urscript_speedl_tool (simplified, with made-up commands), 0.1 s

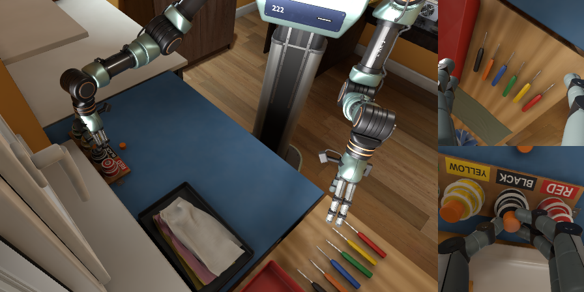R -361 760 609, -5 99 -9, 84 0 -54, 11, tips 0 -16 145, 12 13 146, -12 12 146. L 339 672 376, -15 91 -38, 33 40 85, 126, tips 0 75 145, 12 -74 147, -12 -74 147. Base. Camera 837, 4 77 63, 100 -5 0

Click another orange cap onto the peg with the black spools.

right: speedl(in_tool([0.001, 0.000, 0.011, 0.00, 0.00, 0.00]), a=5)
right: rq_move(255)
right: set_thumb([0.000, 0.011, 0.000])
right: set_index([0.000, -0.010, 0.000])
right: set_middle([0.000, -0.010, 0.000])
left: speedl(in_tool([0.000, 0.000, 0.000, 0.00, 0.00, 0.00]), a=5)
left: rq_move(0)
left: set_thumb([0.000, 0.000, 0.000])
left: set_index([0.000, 0.000, 0.000])
left: set_middle([0.000, 0.000, 0.000])
set_base([0.000, 0.000, 0.00])
